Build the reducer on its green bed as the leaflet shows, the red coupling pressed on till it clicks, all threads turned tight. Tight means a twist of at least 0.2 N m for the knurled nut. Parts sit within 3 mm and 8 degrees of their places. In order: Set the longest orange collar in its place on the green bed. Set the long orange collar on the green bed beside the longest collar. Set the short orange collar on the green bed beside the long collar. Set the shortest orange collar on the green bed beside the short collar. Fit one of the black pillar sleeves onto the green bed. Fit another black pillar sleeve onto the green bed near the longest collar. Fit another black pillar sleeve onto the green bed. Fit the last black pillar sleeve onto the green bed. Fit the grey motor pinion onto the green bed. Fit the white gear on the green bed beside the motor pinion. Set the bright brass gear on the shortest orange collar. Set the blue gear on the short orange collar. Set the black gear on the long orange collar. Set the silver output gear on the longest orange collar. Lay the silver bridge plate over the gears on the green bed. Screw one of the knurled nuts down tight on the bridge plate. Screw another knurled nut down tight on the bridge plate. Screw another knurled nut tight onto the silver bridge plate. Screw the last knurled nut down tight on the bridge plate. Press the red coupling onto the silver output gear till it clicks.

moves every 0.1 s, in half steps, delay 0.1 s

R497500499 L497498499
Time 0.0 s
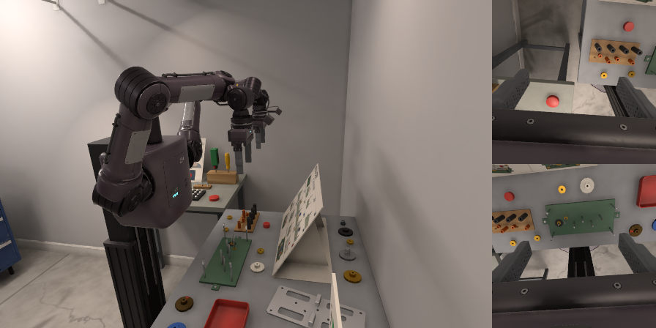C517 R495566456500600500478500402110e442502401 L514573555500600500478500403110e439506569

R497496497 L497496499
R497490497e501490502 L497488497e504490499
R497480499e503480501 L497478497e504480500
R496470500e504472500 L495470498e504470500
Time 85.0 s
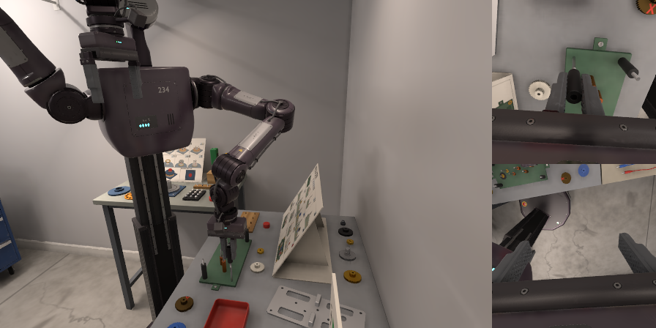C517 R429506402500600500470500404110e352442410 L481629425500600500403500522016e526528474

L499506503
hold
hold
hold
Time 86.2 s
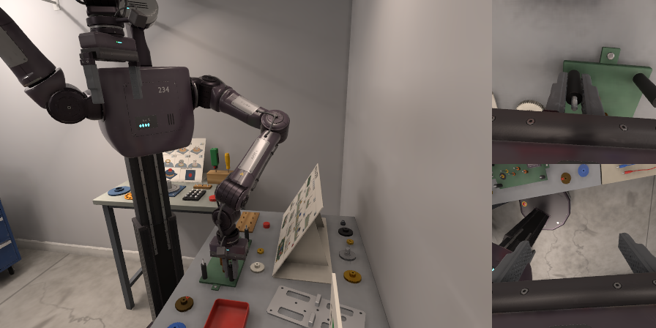C517 R430506402500600500470500405110e353442410 L481647425500600501403500523016e521537472

hold
hold
hold
hold
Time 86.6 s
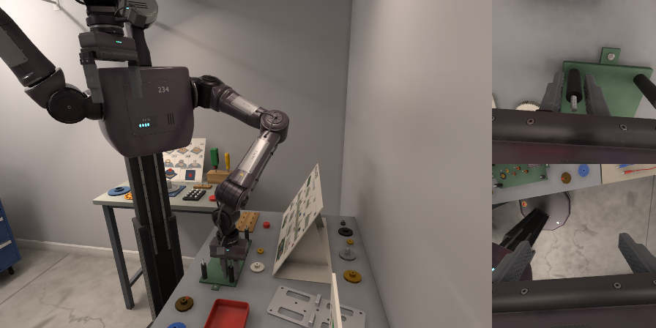C517 R429506402500600500470500405110e352442410 L481647425500600500403500523025e521537472

hold
hold
hold
hold
L499500503
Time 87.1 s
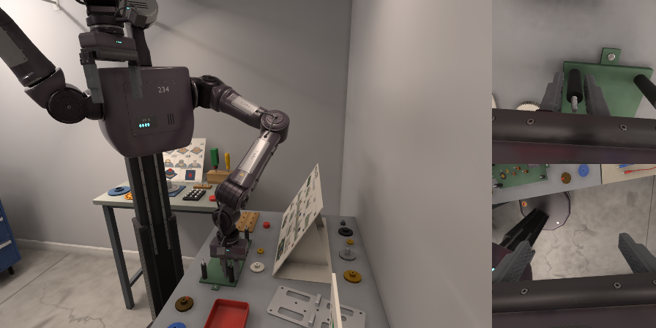C517 R429506402500600500470500404110e352442410 L481647425500600500403500523025e521537472

hold
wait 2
L499476503
L501450504500500500538
L515428511
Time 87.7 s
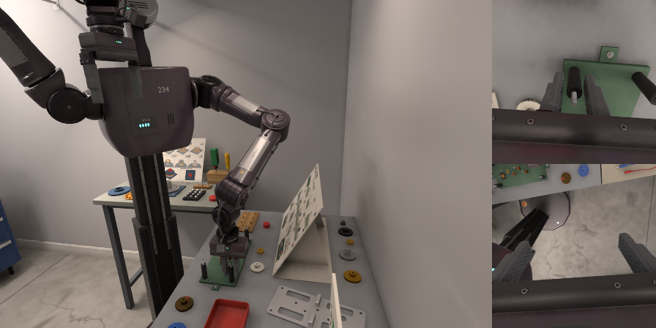C517 R429506402500600500470500404110e352442410 L481644425500600500403500522025e522536472

L532418520e534448525
L550416527502498499500
L564420535504498499500
L568424539504498499500
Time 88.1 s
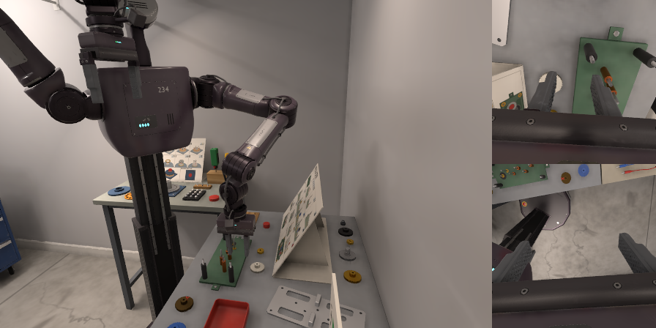C517 R429506402500600500470500404110e352442410 L489626429501600501402500522050e529526479

L570426541504498499500
L570430541504498499500e522452560
L570430539504498499500e518438555
Re505500502 L572430540503500497500e514430555
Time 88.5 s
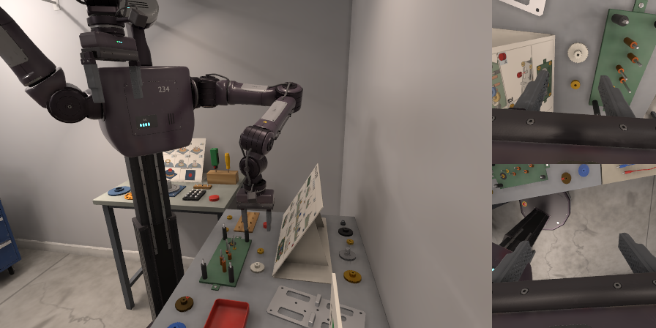C517 R430506402500600500470500405110e352442410 L505610438502600503402501520063e536515493

L572430540e506436558
L570430541501500497500e501446562
L571432542e495454558
L575434541501500497500e493460557
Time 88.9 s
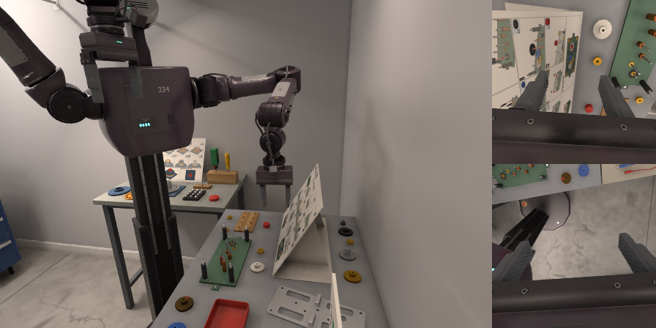C517 R430506402500600500470500404110e352442410 L522595446503600504402503521063e538501508

L577436540e491472558
L581444541499500496500e490486560
L584452542497500497500
L588458542495500498500
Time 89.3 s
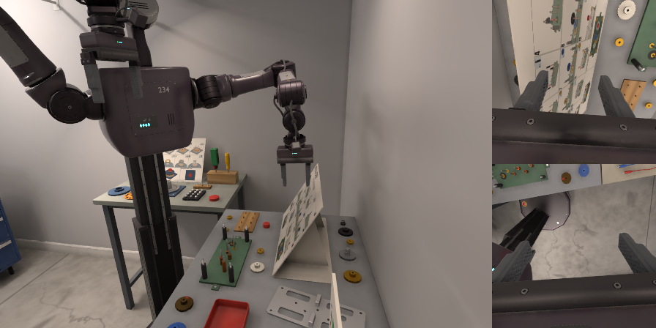C517 R430506402500600500470500404110e352442411 L540582455505600502402504521063e536495523

L590466541495500498500
L592474541495502498500
L594482540493502499500
L592492545493502499500e493504520
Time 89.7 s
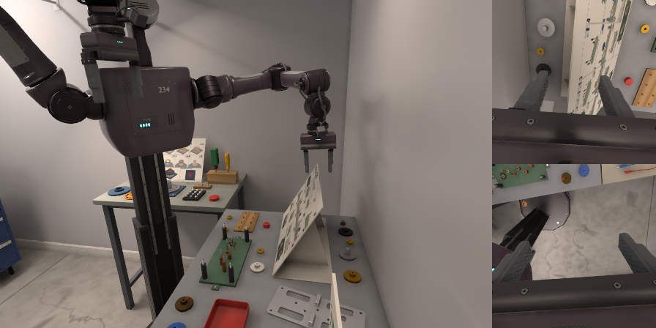C517 R430506403500600500470500404110e352442411 L561576464505600498402506521063e533498533

L586502554496502500500
L576514564496502501500
L564528573
L554540580501500502500
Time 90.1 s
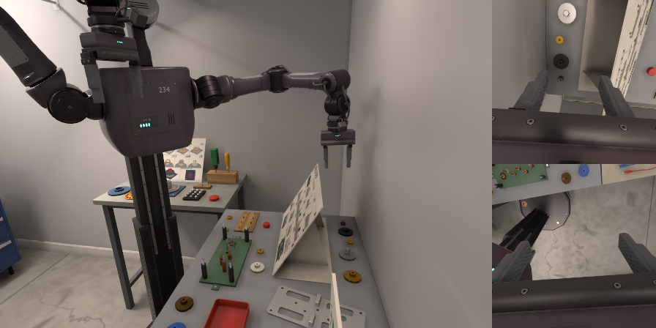C517 R430506402500600500470500405110e352442410 L578577475504600494403505522063e532500538

L542550582503500501500
L530560580505500502500
L523568577507500501500
L519576568
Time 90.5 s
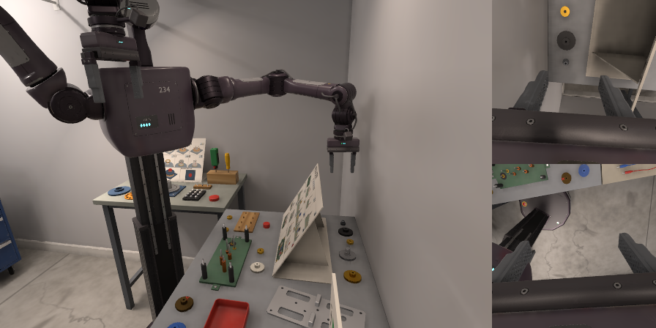C517 R430506403500600500470500404110e352442410 L589590495501600497403502523063e531503541

L516584556504500500500
L512592545e514524471
L506596532503500501500e514532464
L499602520
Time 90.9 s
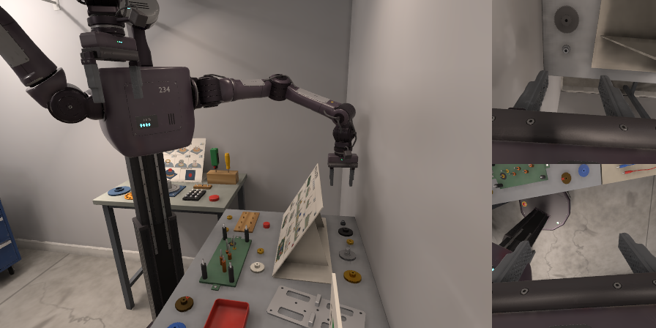C517 R430506402500600500470500405110e352442410 L593610507500600500403500523063e532507538

L499602507
L499602503
L498598501
L496578500
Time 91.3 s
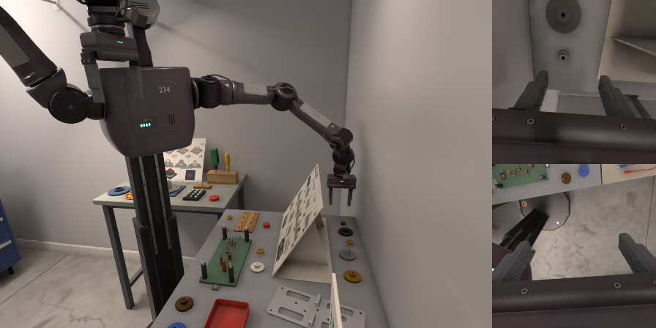C517 R430506402500600500470500404110e352442410 L594634509499600500403499523063e535516528

L496554500
L496528500
hold
hold
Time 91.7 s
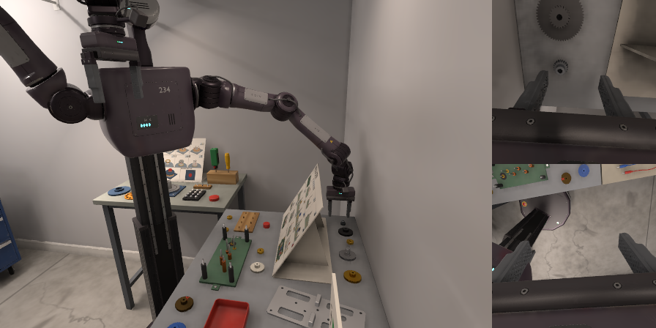C517 R430506402500600500470500404110e352442410 L593645508500600500403500523063e535525521

hold
L498496501
hold
L497506499
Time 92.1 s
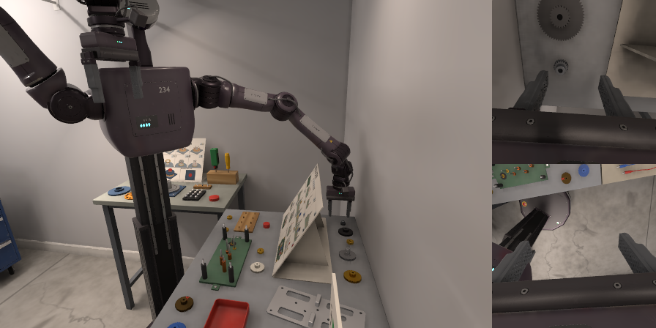C517 R430506403500600500470500404110e352442410 L593644508500600500403500523063e535525521

L496522500
L497528499
L497526499
L498518501
